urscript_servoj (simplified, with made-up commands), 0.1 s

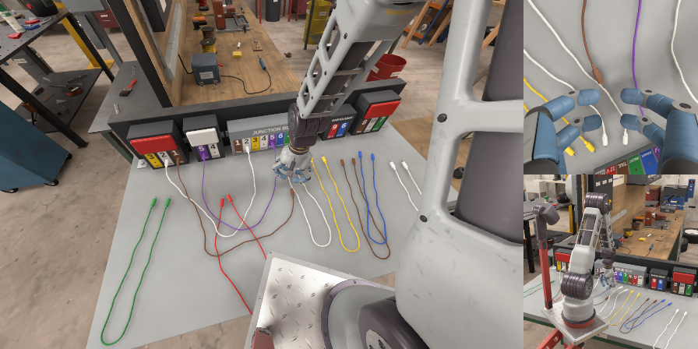R joints -29 30 129 3 20 -60, 612 210 76, 1 3 -100, 6 100 3, 23, tips 18 -20 131, 18 19 130, -18 19 131, -18 -19 131. Torso joints 484. Base. Head 16 55. Camera 243 210 594, 55 16 -82, 28 -96 0
servoj([-0.5082, 0.5152, 2.2556, 0.0463, 0.3459, -1.0495])
rq_move(209)
set_thumb([0.018, -0.020, 0.131])
set_index([0.018, 0.019, 0.130])
set_middle([-0.018, 0.019, 0.131])
set_ring([-0.018, -0.019, 0.131])
set_torso([0.484])
set_base([0.000, 0.000, 0.0000])
set_head([0.2819, 0.9624])

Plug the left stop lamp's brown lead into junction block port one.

servoj([-0.4271, 0.5278, 2.2836, -0.0249, 0.3184, -1.0115])
rq_move(208)
set_index([0.018, 0.019, 0.131])
set_ring([-0.018, -0.020, 0.131])
set_base([0.000, 0.000, -0.0001])
